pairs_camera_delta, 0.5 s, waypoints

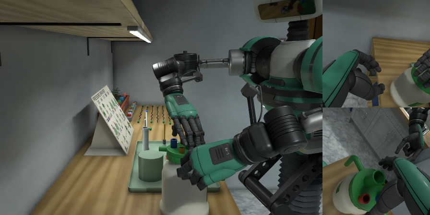R 71 96 820, -1 97 24, 43 22 -88, 96, tips 15 -22 118, 21 116 118, 4 116 120, -12 117 116, -28 114 95. L 83 138 641, -9 53 84, 98 -10 17, 27, tips 15 -26 124, 24 -68 125, 6 -68 125, -10 -41 66, -21 -39 60. Base. Camera 474, 1 -98 -20

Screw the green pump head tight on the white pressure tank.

R: position x=+0 y=+21 z=+4 rotation rx=-0.4 ry=-27.1 rz=-6.6 thumb thumb_x=+0 thumb_y=+0 thumb_z=+0 middle middle_x=+0 middle_y=+0 middle_z=+0 little little_x=+0 little_y=+0 little_z=+0 | L: position x=+0 y=+0 z=+0 grip=-1 thumb thumb_x=+0 thumb_y=+0 thumb_z=+0 index index_x=+0 index_y=+0 index_z=+0 middle middle_x=+0 middle_y=+0 middle_z=+0 ring ring_x=+0 ring_y=+0 ring_z=+0 little little_x=+1 little_y=+0 little_z=+0 | base forward=+0 left=+0 turn_left=+0.0
